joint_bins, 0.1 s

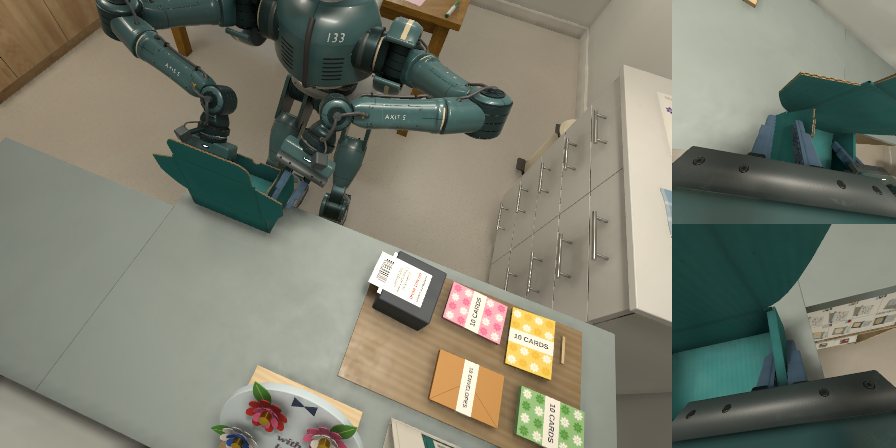R joints 103 34 -104 113 58 -74 87, 525 -101 22, 63 0 -78, -1 -100 0, 9. L joints 115 45 -102 114 75 -61 82, 526 115 116, 62 -24 -74, -1 -95 31, 24. Torso joints 261. Base. Camera 873 302 741, -47 -9 -88, -37 93 10

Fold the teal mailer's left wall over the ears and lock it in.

128 128 128 128 128 128 128 17 130 119 127 127 124 120 132 134 128 128 128 128
